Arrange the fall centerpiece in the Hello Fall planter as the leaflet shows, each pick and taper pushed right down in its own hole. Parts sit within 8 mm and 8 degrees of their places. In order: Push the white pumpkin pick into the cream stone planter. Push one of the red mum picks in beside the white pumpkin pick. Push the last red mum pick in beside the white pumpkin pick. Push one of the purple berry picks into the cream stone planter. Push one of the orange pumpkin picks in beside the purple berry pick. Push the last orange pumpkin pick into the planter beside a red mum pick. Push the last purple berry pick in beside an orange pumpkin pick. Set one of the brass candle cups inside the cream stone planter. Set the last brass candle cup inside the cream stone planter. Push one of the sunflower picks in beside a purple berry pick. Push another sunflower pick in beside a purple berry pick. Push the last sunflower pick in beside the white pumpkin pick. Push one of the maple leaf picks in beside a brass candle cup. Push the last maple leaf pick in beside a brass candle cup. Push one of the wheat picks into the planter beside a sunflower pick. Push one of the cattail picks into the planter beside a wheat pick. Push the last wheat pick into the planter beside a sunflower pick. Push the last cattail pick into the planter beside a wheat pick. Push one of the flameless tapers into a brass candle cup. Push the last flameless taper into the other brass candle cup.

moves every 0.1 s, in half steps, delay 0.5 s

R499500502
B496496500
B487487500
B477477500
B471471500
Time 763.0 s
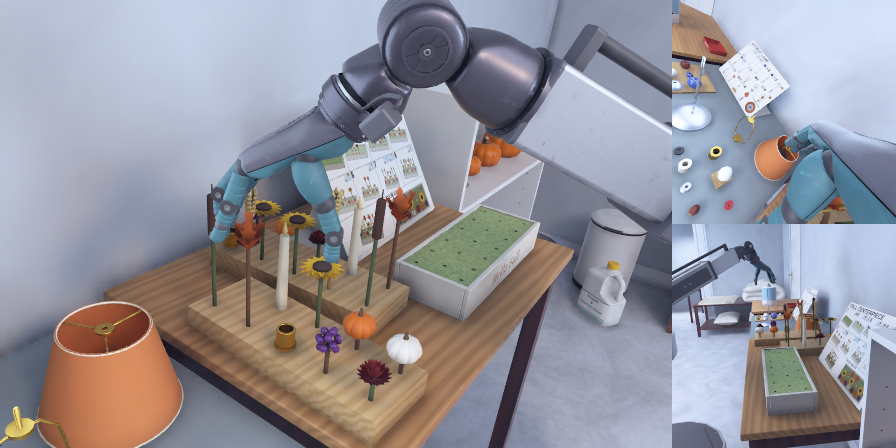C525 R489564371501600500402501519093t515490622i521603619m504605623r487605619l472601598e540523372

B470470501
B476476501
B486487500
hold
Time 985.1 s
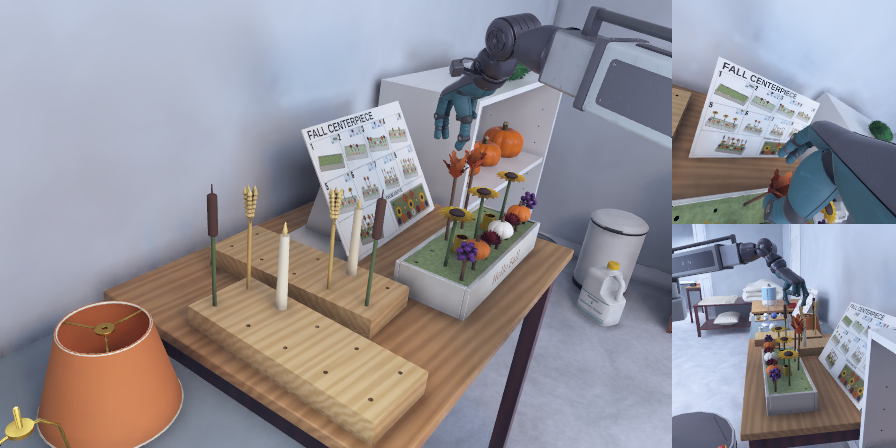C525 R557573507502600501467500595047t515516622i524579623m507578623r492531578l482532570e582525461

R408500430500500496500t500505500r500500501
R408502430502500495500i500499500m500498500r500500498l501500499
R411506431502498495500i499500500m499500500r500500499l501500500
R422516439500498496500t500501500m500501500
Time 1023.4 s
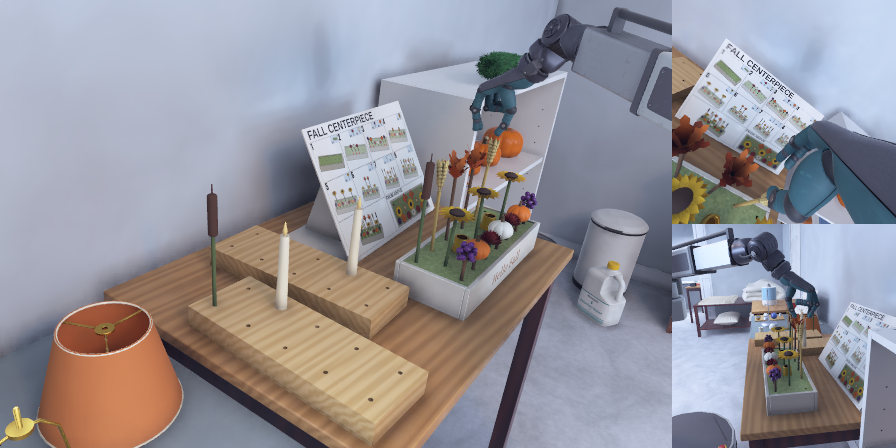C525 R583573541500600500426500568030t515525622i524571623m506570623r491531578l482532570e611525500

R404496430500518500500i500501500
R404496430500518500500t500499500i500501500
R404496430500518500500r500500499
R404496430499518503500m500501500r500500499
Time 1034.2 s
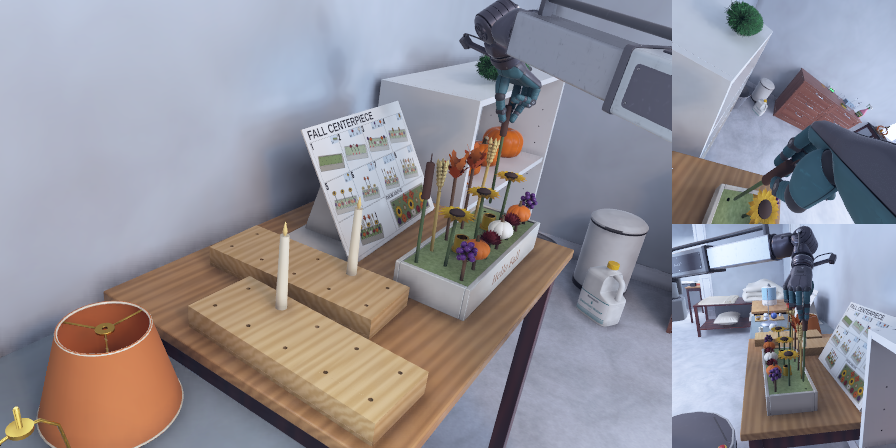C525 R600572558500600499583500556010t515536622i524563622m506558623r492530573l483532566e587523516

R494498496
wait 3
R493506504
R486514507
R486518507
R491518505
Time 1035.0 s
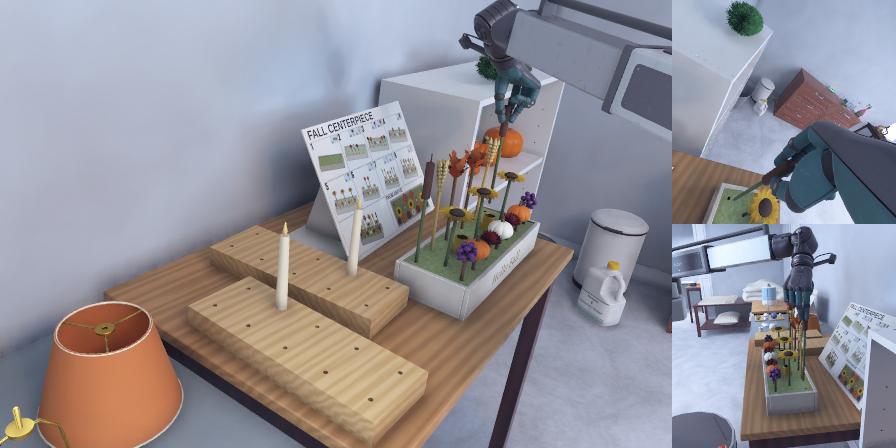C525 R600572558500600499583500556010t515536622i524563622m506558623r492530573l483532566e587523515

R496516502
R500516500
R502516499
R500514500
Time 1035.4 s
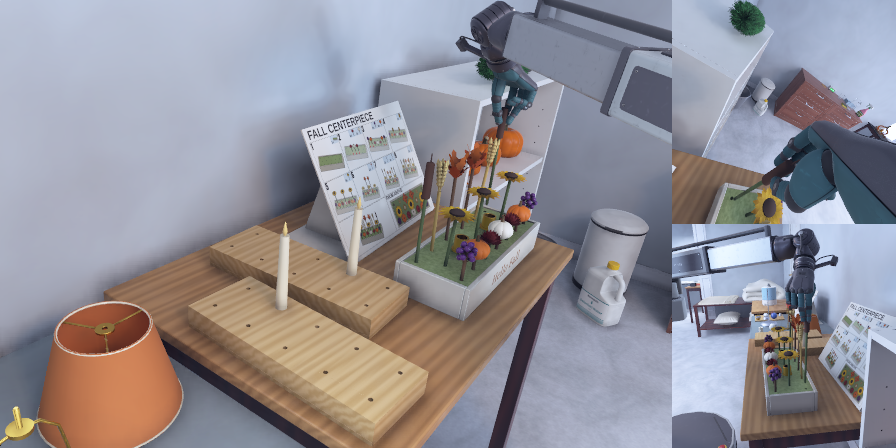C525 R598574559500600499583500556010t515536622i524563622m506558623r492530573l483532566e586524516

R499508498
hold
R497502499t499503499i499498500m500499500r500500498
hold
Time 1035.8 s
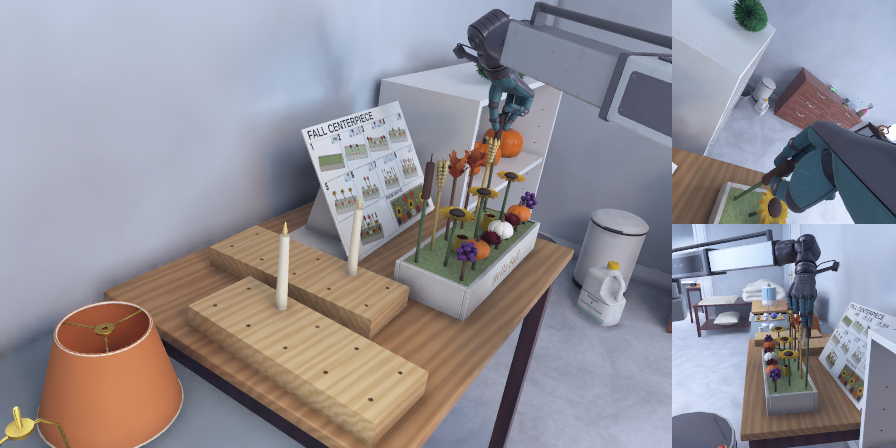C525 R598577559500600499583500556010t515536622i524563622m506558623r492530573l483532566e585528517

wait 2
R497490499
R499478498
R499468498
R499468498
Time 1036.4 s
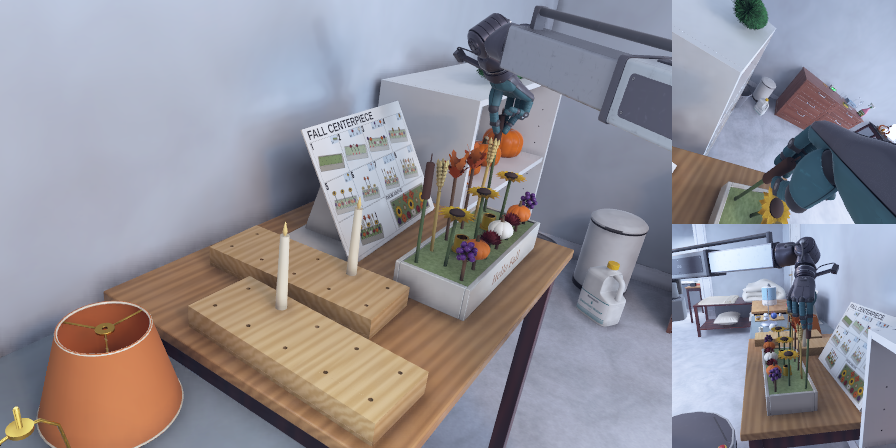C525 R598579559500600499583500556008t514537621i523563623m506556622r492530573l483532565e585529517

R499478498
hold
hold
hold
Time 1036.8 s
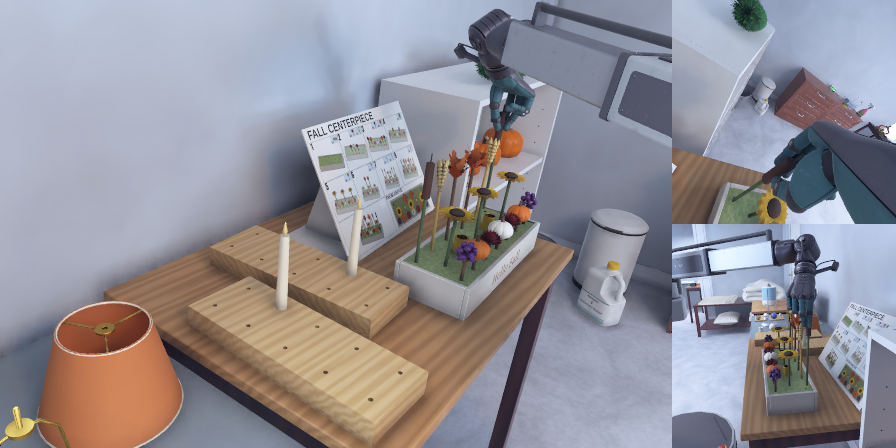C525 R599576559500600499583500556008t514537621i523563623m506556622r492530573l483532565e586528517

hold
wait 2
R498508501
R499518503
R501520502t501502500m500501500
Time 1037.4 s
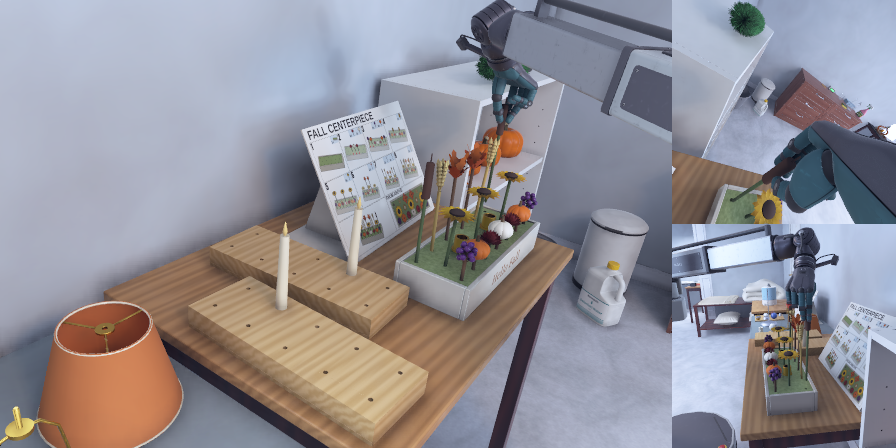C525 R599572559500600499583500556008t514537621i523563623m506556622r492530573l483532565e586524517

R501516502
R502514499
R502514499
R501514497
R499514498
R499508498
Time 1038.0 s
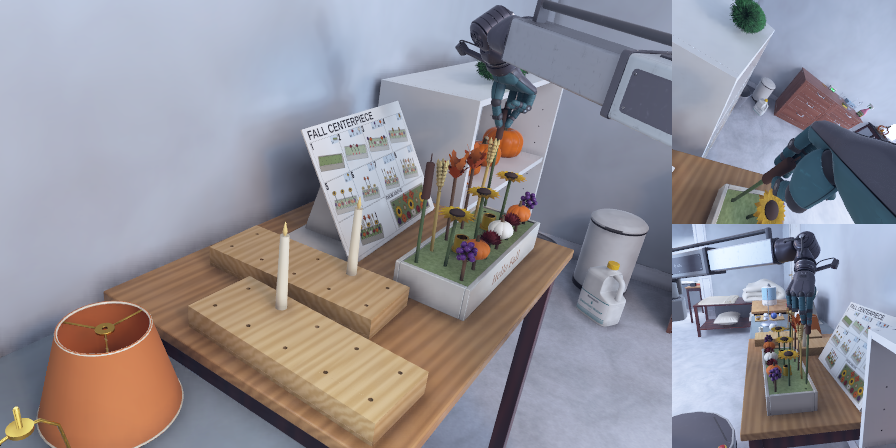C525 R599576560500600499583500556009t515536622i523563623m506557622r492530573l483532565e586527517

hold
hold
hold
hold
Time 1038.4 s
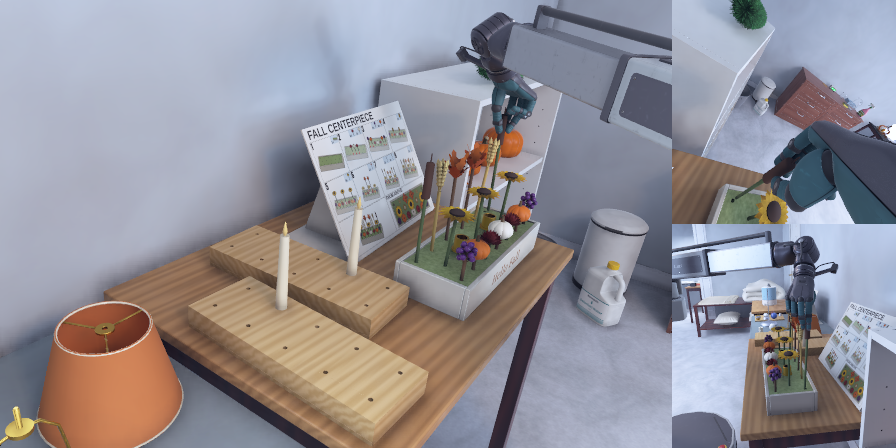C525 R600579560500600499583500556009t515537622i523563623m506557622r492530573l483532565e587530517

R497488499
R495476498
R491468496
R488468495
R491480496
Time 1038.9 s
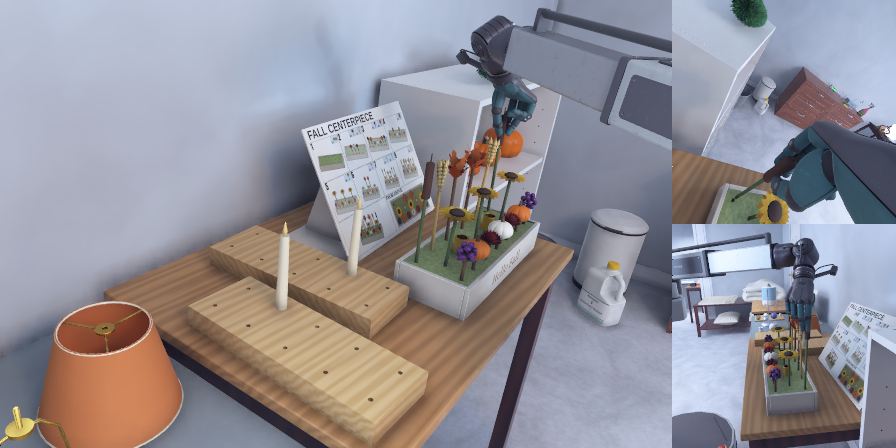C525 R600580560500600499583500556009t515537622i523563623m506557622r492530573l483532565e587530517

hold
R497498499
hold
hold
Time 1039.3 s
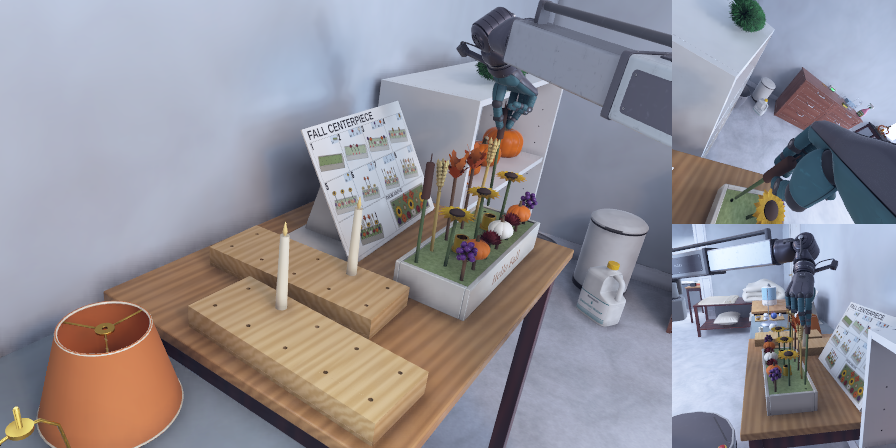C525 R599575559500600499583500556009t515536622i523563623m506557622r492530573l483532565e587527517

hold
hold
R494510501
R491518500
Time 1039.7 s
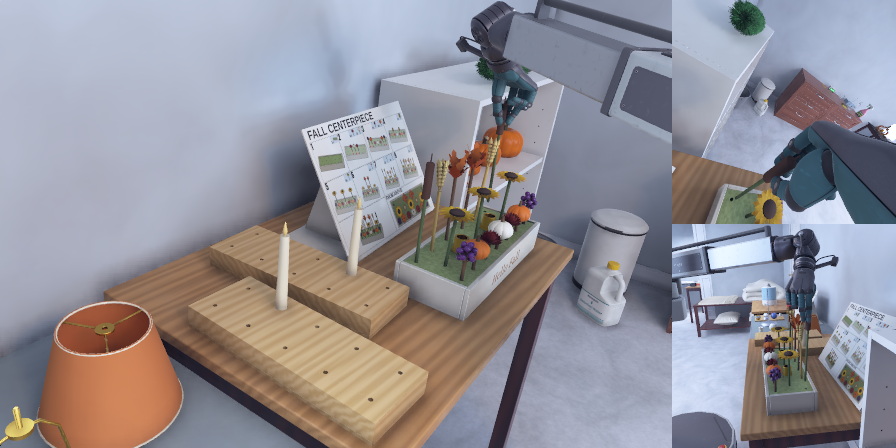C525 R599573559500600499583500556009t515536622i523563623m506557622r492530573l483532565e586525517

R491520500
R496516500
R498516501
R502516499
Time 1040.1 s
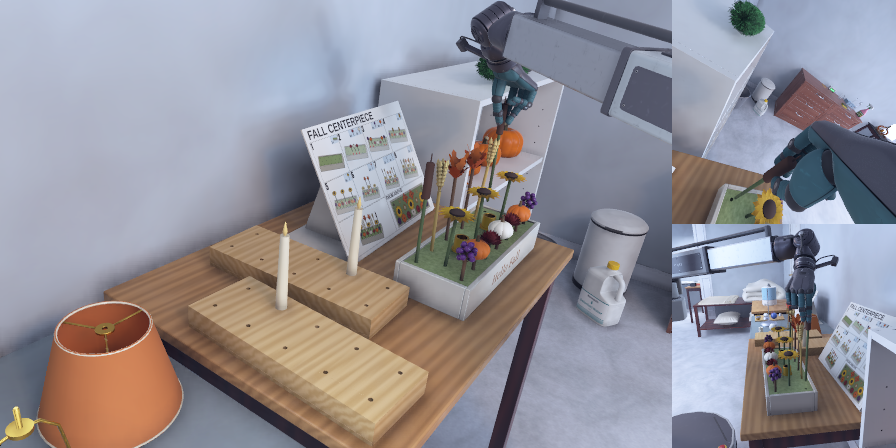C525 R599574559500600499583500556009t515536622i523563623m506557622r492530573l483532565e586525517

R502514499
R501514497
hold
R497502499
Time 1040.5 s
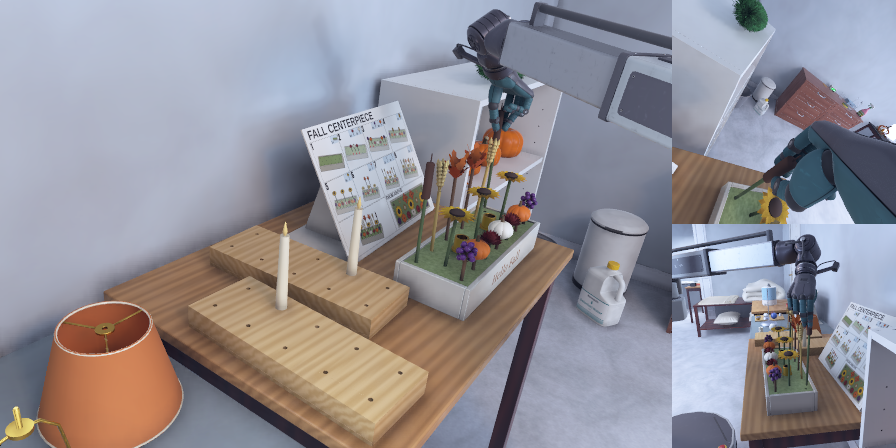C525 R598578559500600499583500556009t515536622i523563623m506557622r492530573l483532565e585529517

hold
hold
hold
R499514498
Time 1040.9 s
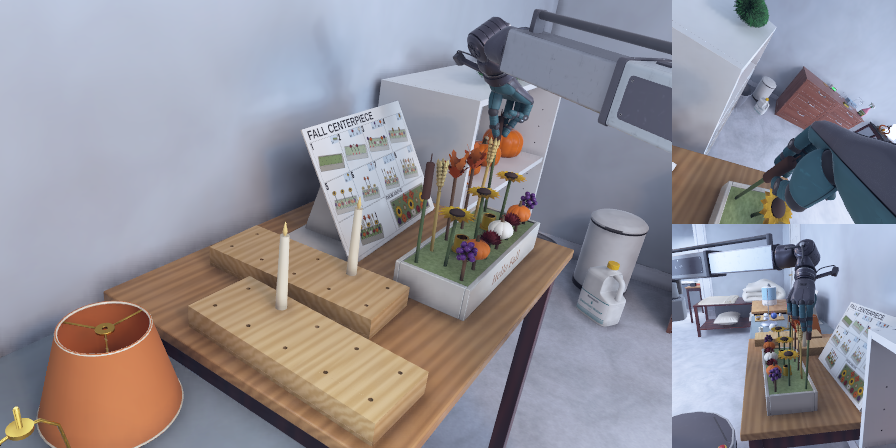C525 R599581559500600499583500556009t515536622i523563623m506557622r492530573l483532565e586531517

R500528496
R500534496
R499530498
R499518498
hold
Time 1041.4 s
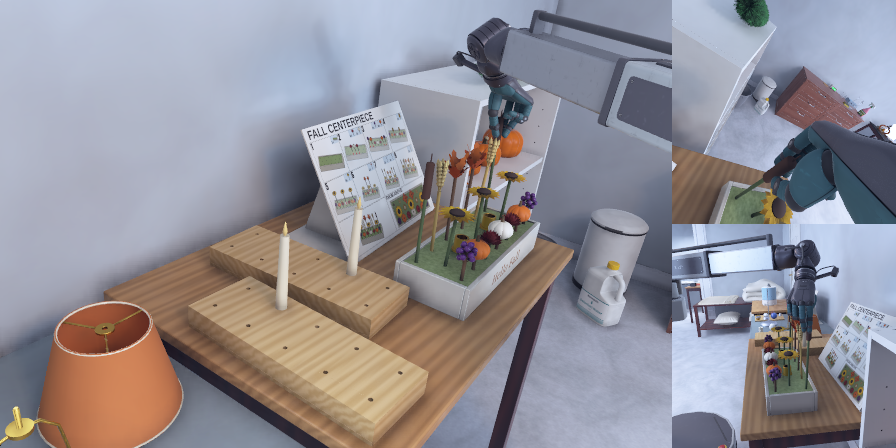C525 R599581559500600499583500556009t515536622i523563623m506557622r492530573l483532565e586531517

hold
hold
Rt500501500i500499500r500500499
Rt500501500i500499500r500500501l499500500
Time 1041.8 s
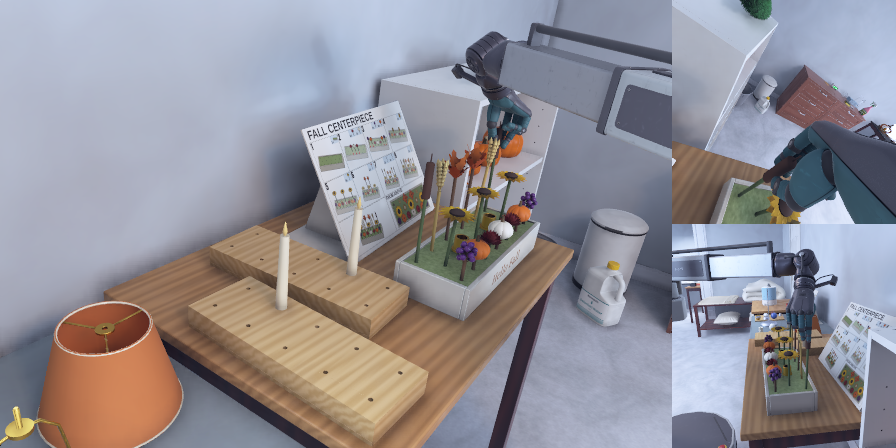C525 R599588559500600499583500556009t515536622i523563623m506557622r492530573l483532565e586537517

Rt500499500i500501500m500501500r499500500l499500500
Rr500500499l501500500
Rt500498500i500502500m500502500r500500499l501500500
Rm500502500
Rt500493500i500505500m500507500r500500502l500500502
Rt500493500i500506500m500509501r500501503l500501502
Ri500504500l500501502
Ri500501500r499501503l500501502
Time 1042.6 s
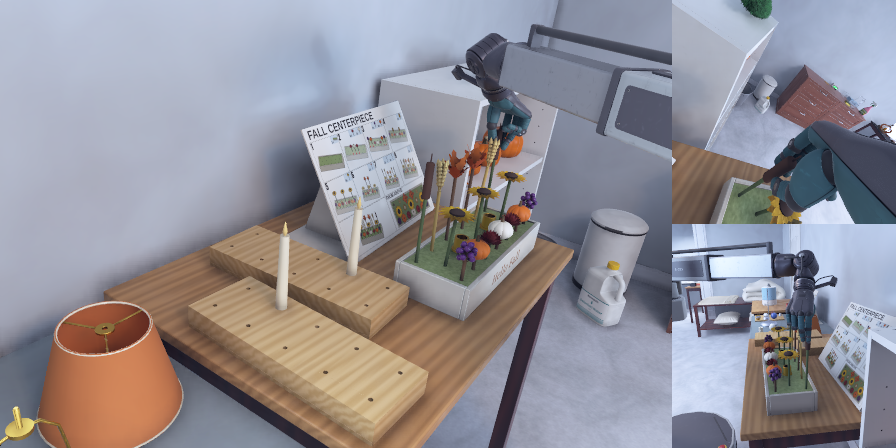C525 R599588559500600499583500556011t515535622i523565623m506558622r492530573l482531565e586537516

Ri500499500l500500504
Ri500498500
Ri500498500l500500502
hold
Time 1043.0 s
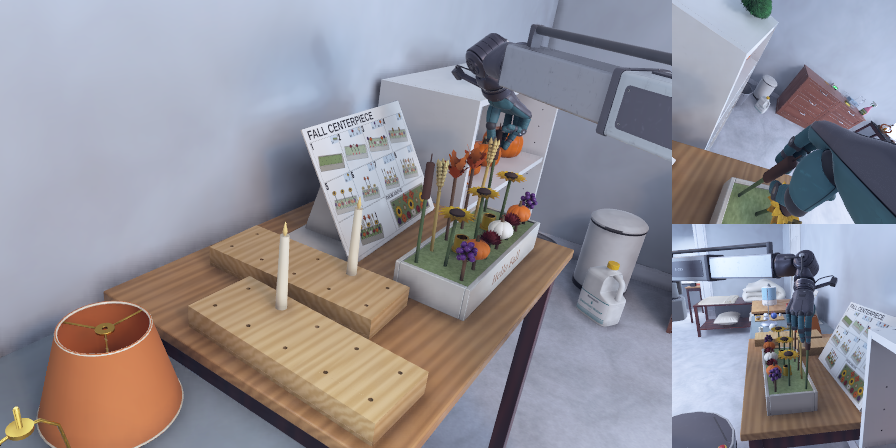C525 R599588559500600499583500556022t514530622i524569623m506564622r492530575l482532566e586537516

Ri500499500
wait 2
R497474499
R497448499
R497428499
R496426497
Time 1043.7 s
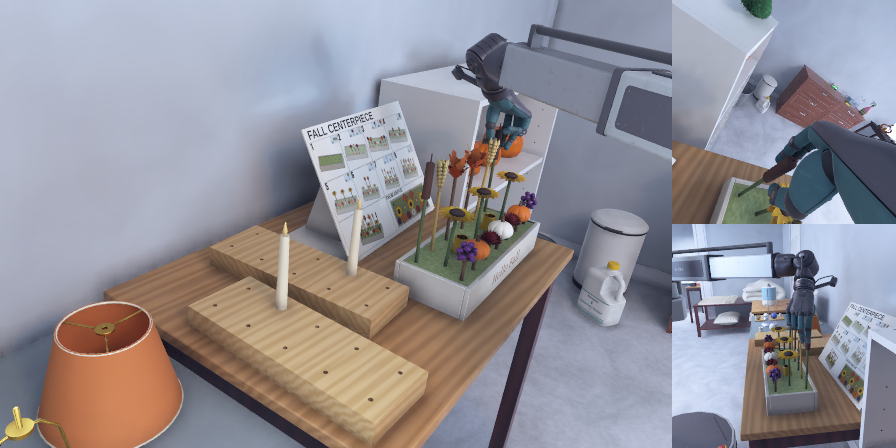C525 R599588559500600499583500556025t514528622i524568623m506568623r491532578l482532570e586537516

R487436488
R476452479t501498500i500501500m500501500
R455474460500494500500t501497500i500502500m500502500
R434488441502490499500m500502500
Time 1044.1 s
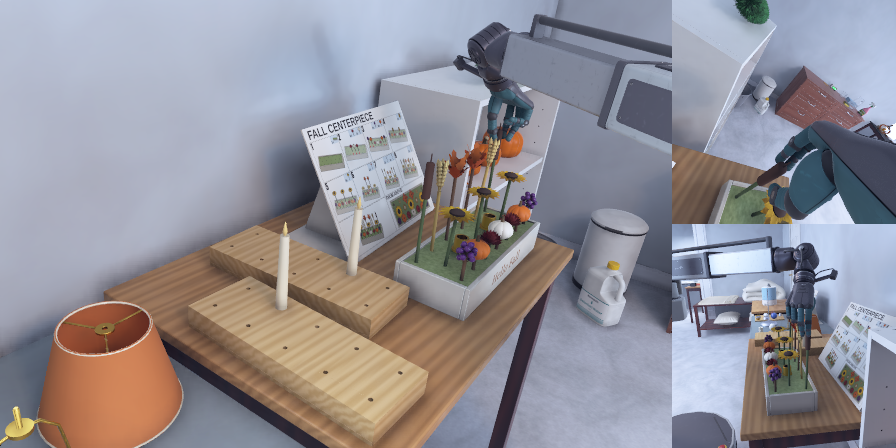C525 R599581559500600499583500556025t514528622i524568623m506568623r491532578l482532570e586533516

R424502429502488499500
R419510424500488500500
R417514425498488501500
R417514425498490501500
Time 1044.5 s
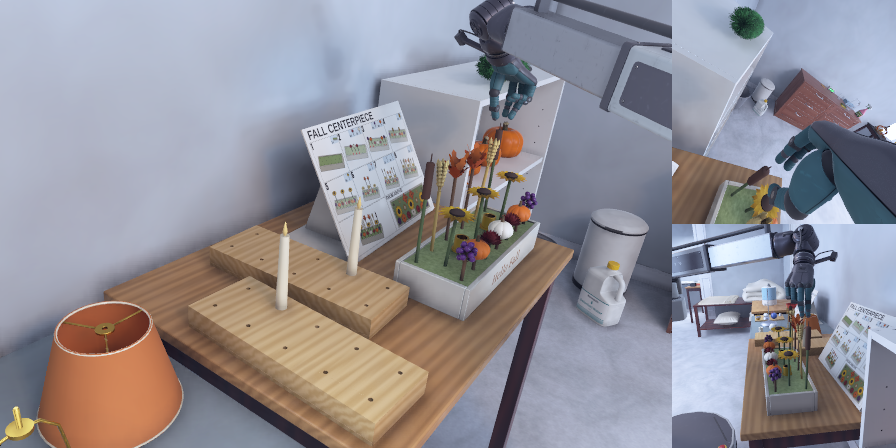C525 R594569555500600500582500557028t515526622i524569623m506569623r491532578l482532570e583521512

R419514424500490500500
R416514424500488500500
R417514425498488501500
R417514425498488501500
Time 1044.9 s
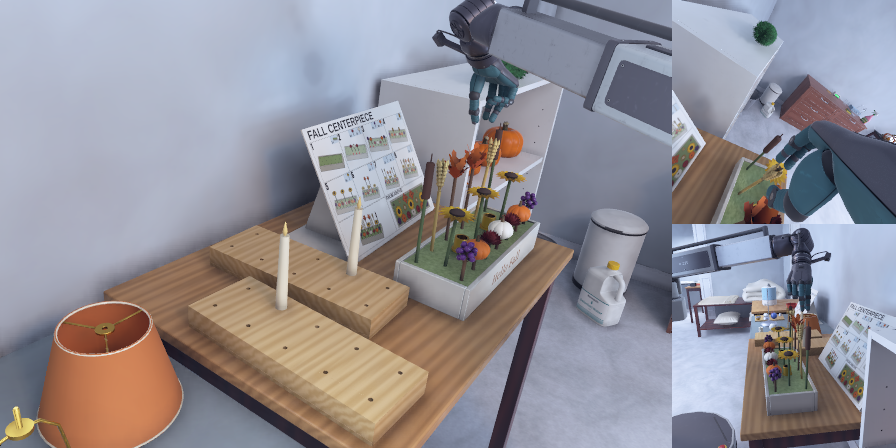C525 R578570539500600500577500564030t515525622i524570623m506570623r491532578l482532570e571522496

R420514426500490500500
R419514424500490500500
R417514425498490501500
R418514427498488501500
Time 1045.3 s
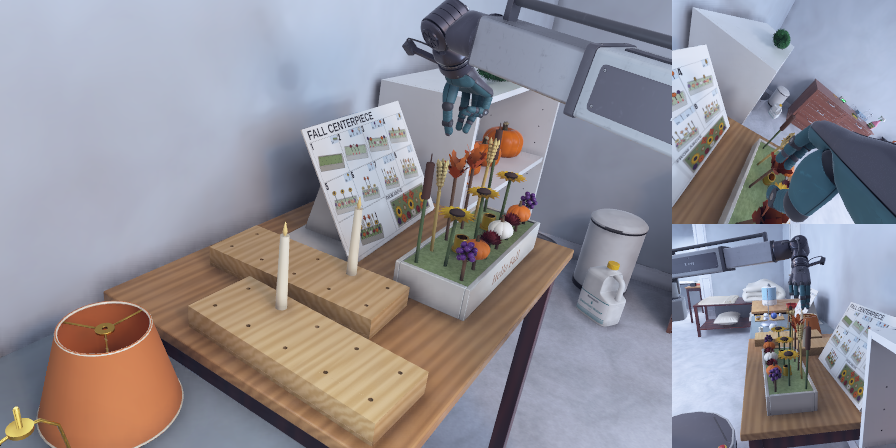C525 R563573525500600501572499569030t515525622i524570623m506570623r491532578l482532570e562524484

R417514425498488501500
R420516426498488501500
R422518430498486501500
R424522431500486500500
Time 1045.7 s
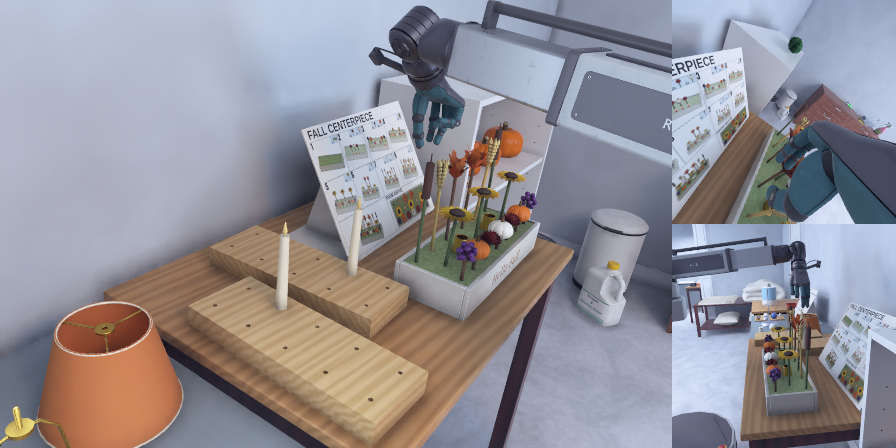C525 R545576508500600501566499575030t515525622i524570623m506570623r491532578l482532570e546528465

R436530440500490500500
R451538456
R469544475
R488542490
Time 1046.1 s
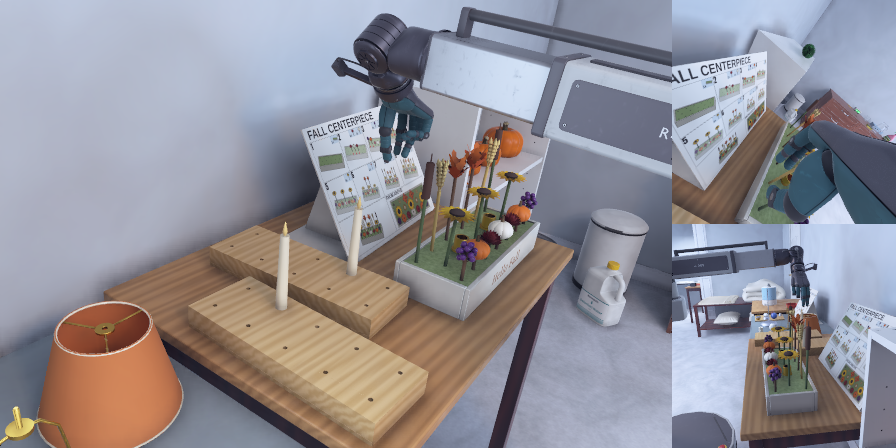C525 R528579492500600501559499581030t515525622i524570623m506570623r491532578l482532570e534530451

R497526499498500501500
hold
hold
hold
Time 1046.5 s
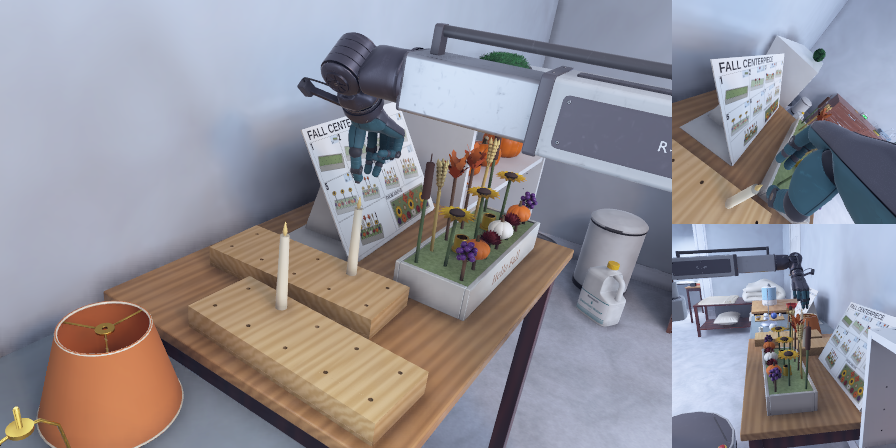C525 R518587482501600501555499583030t515525622i524570623m506570623r491532578l482532570e526537442

hold
hold
hold
hold
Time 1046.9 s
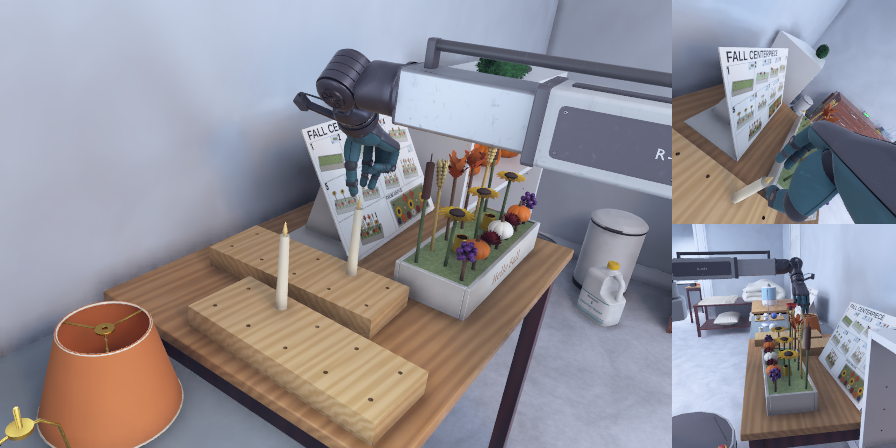C525 R517590482500600500555499583030t515525622i524570623m506570623r491532578l482532570e526540442

R501502502
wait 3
R497520499
R496542500
R496552500
R498552501t500503500i500498500m500498500
R500546500i500499500
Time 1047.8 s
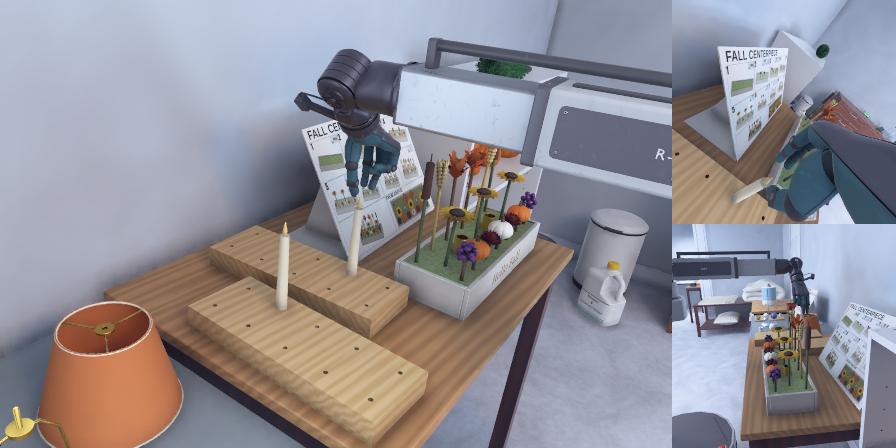C525 R518590482500600500555499583030t515525622i524570623m506570623r491532578l482532570e526540443

R500538500t500504499i500498500m500498499r500499498l501500499
R498522501t500502500i500498500m500498500r501500500l501500501
Rt500503499m500498500r500500498l501500500
Rt499500500m500499500r500500501l500501501
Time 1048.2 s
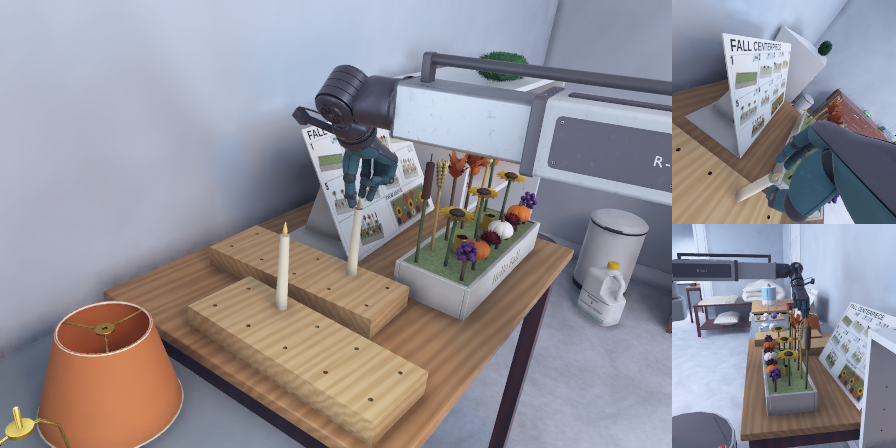C525 R517599482500600501555499583030t515525622i524570623m506570623r491532578l482532570e526548443

Rt500503500i500498500m500499500r500500499
Rt500502500r500499497l501500499
Ri500497500m500497500r500500499l500500501
Rt500504500i500495499m500495500r500500501
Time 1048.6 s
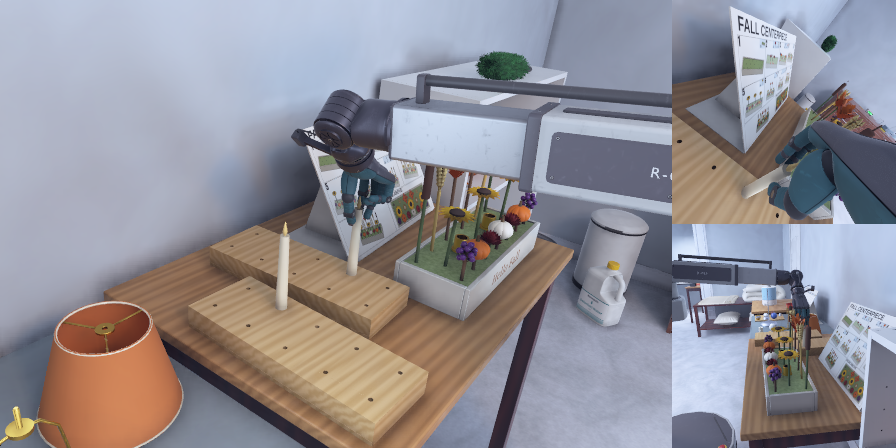C525 R517605482500600501555499583024t515529622i524567623m506567623r492531578l482532570e526552443

Ri500495499m500495500r500500501
Rt500504500m500495500
Rt500503500i500499500m500495500
Rt500499500m500497500
Rm500500499
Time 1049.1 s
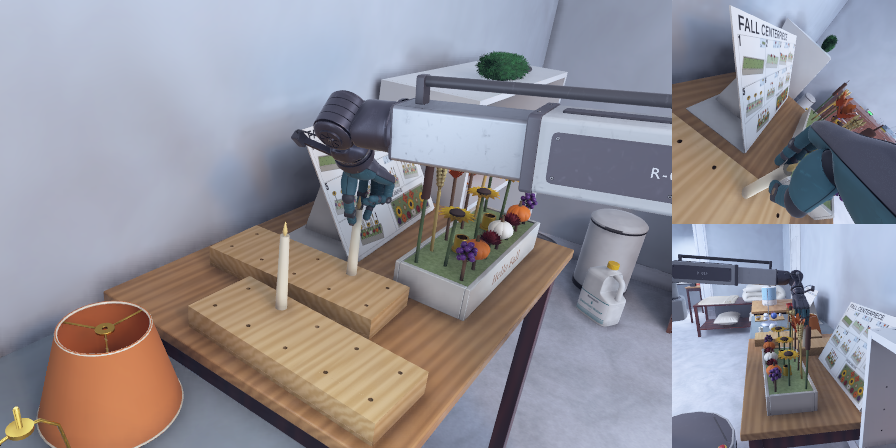C525 R517605482500600501555499583018t515531622i524564623m506564623r491531577l482532570e526552443

Ri500499500m500501499
hold
Ri500499500
Ri500497499
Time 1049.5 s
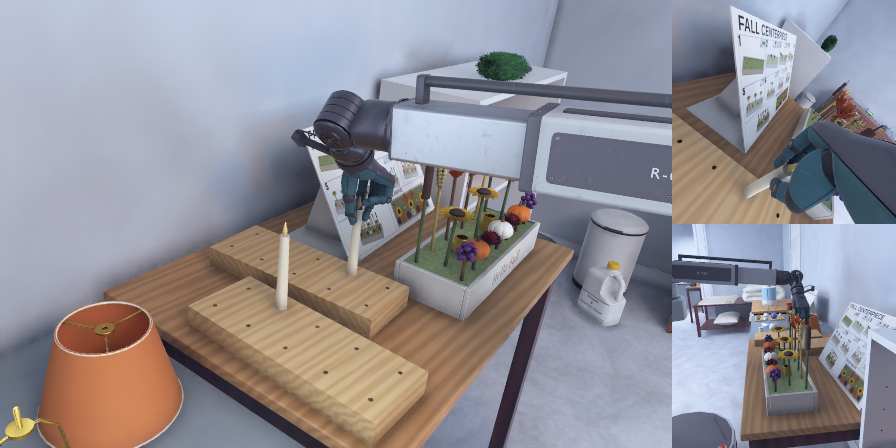C525 R517605482500600501555499583011t515534622i524561622m506560623r491531578l481532570e526552443

Ri500496499
Ri500498499
Rt500504499i500504501m500499500r500500499l501500499
Rr500499497l501500498
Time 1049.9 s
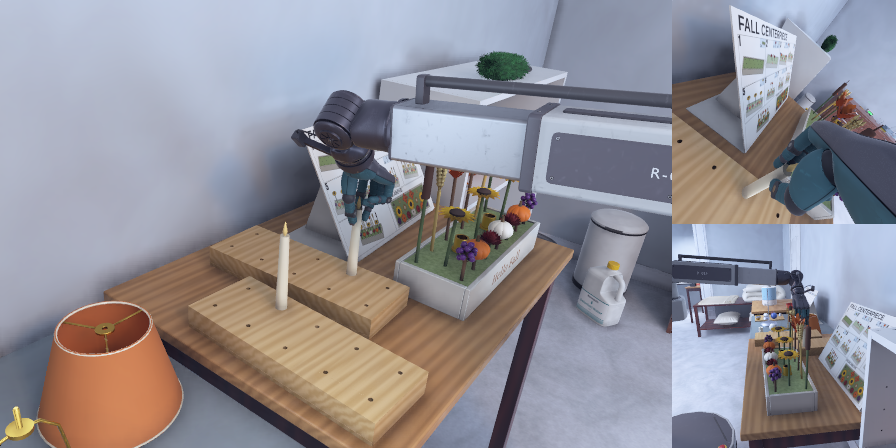C525 R517605482500600500555499583012t515533622i524560622m506560623r491531578l481532570e526552443

Rr500499496l501500497
Ri499500500m500498499r500499496
Ri500499500l501500498
Rr500500498
Rr500500498
R500492500
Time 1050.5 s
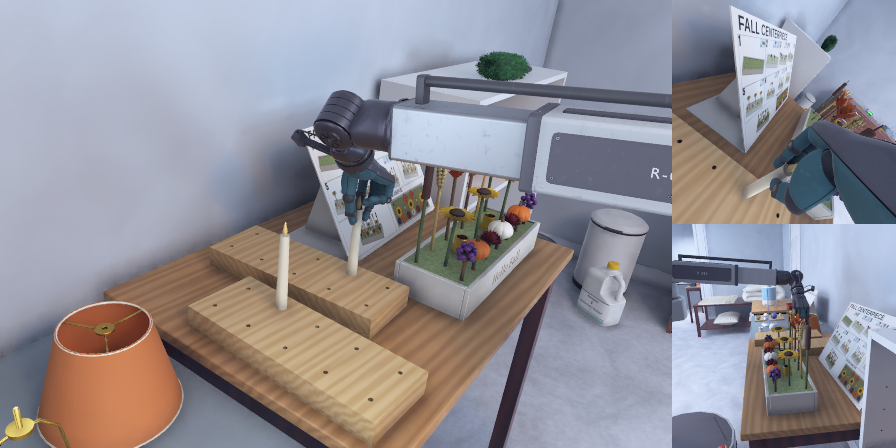C525 R517605482500600500555499583012t515534622i524562623m506560623r492531577l482532569e526552443

R500484500
R497468499
R497450499
R498430501
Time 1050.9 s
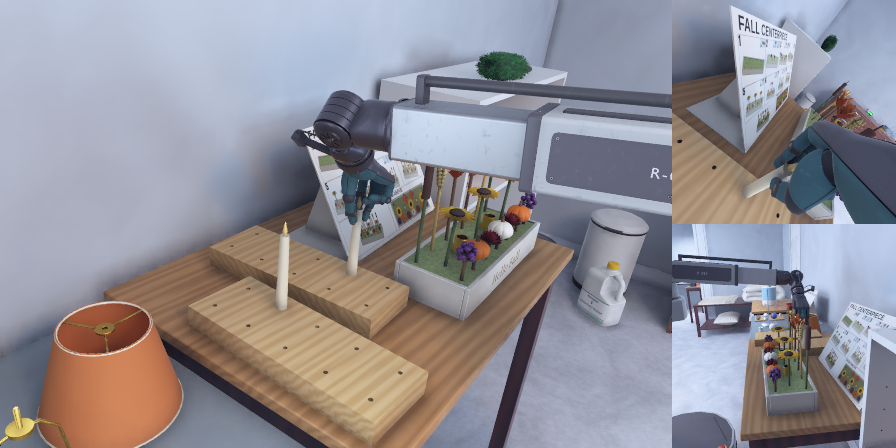C525 R517605482500600501555499583011t515535622i524561623m506560623r492530574l482532566e526552443

R500420500
R502412499
R505416497
R517422494
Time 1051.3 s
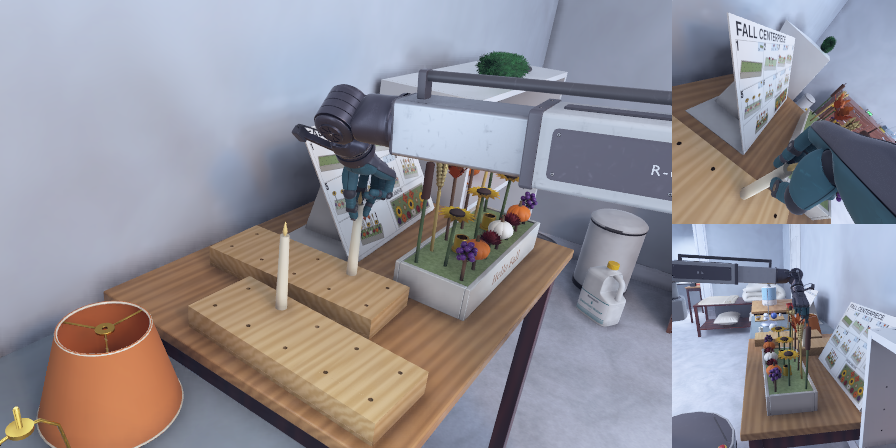C525 R517600482500600500555499583011t515535622i524561623m506560623r492530574l482532566e526547443

R530430489
R552440483
R571450477
R588456478
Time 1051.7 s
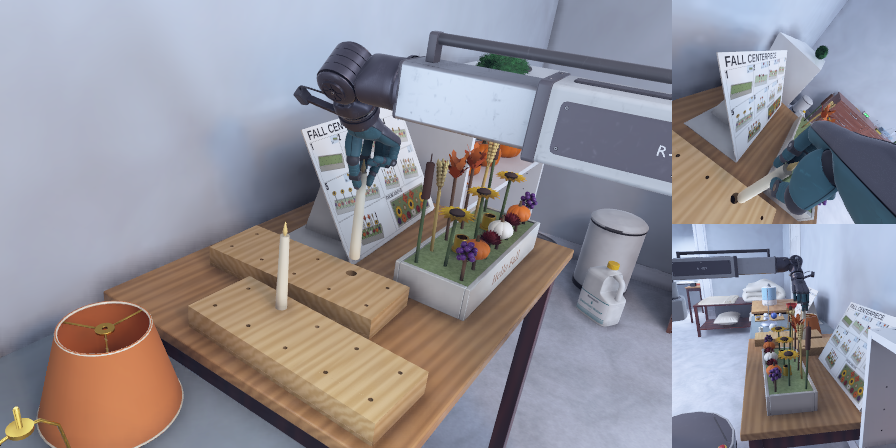C525 R518583482500600500555500583011t515535622i524561623m506560623r492530574l482532566e527532442

R597462484
R602464498
R599464515
R592464536
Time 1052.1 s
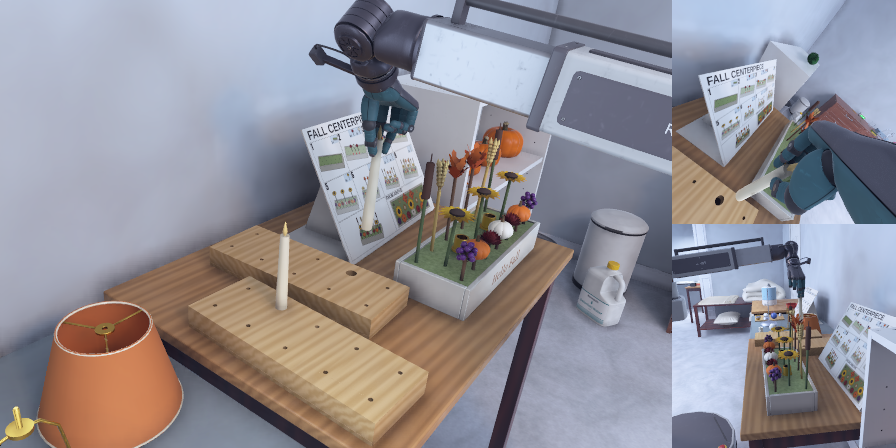C525 R526569479500600501555500584011t515535622i524561623m506560623r492530574l482532566e537521438

R584466556
R571470569
R560476575
R547488570
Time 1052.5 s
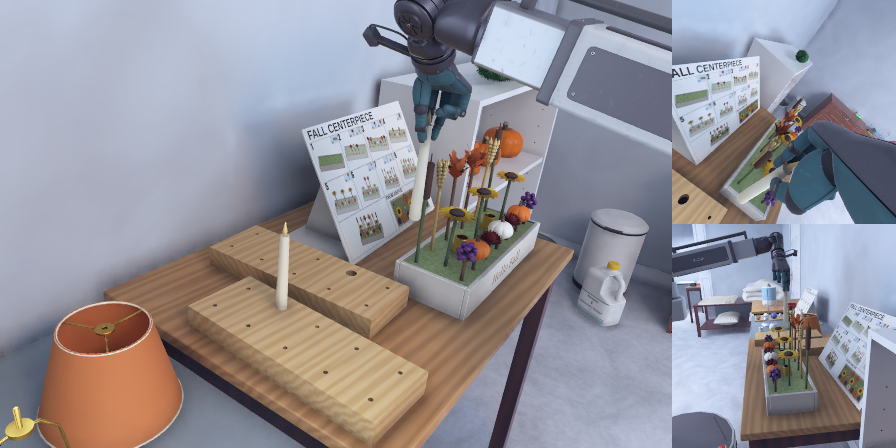C525 R544562476500600501555500584011t515535622i524561623m506560623r492530574l482532566e552516436

R536502562
R524518546
R514532531
R505544515
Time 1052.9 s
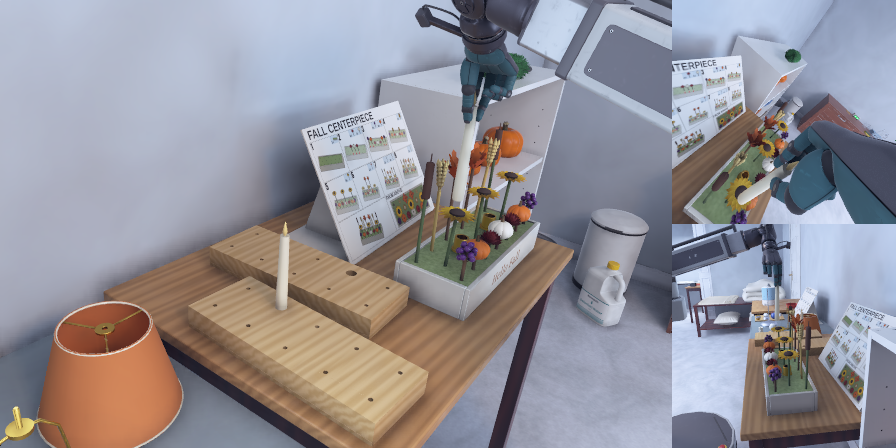C525 R564554489500600500555500584011t515535622i524561623m506560623r492530574l482532566e570509447

R501552506
R499552503
R498552501
R498548501
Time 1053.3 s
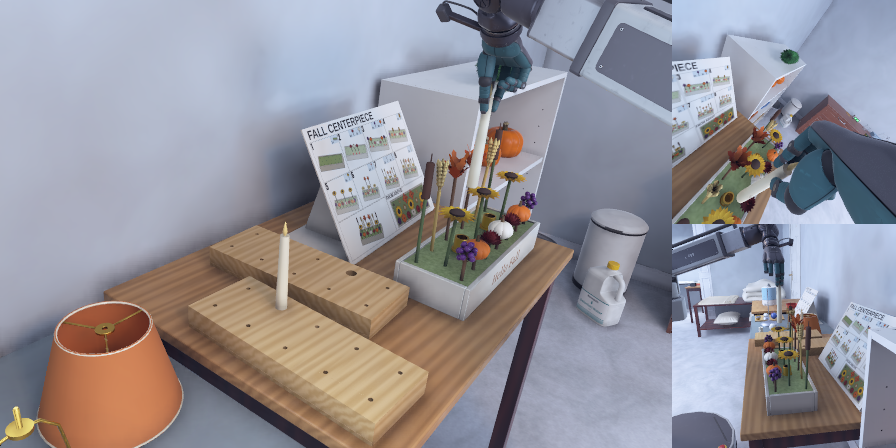C525 R571554500500600500555500583011t515535622i524561623m506560623r492530574l482532566e574510455

R497540499
R497526499
R497516499
hold
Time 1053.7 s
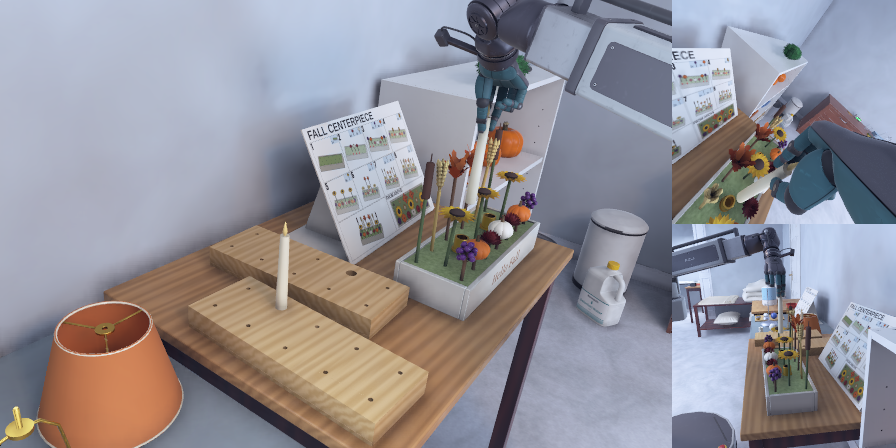C525 R572564502500600500555500583011t515535622i524561623m506560623r492530574l482532566e575519456

hold
hold
hold
R498502501
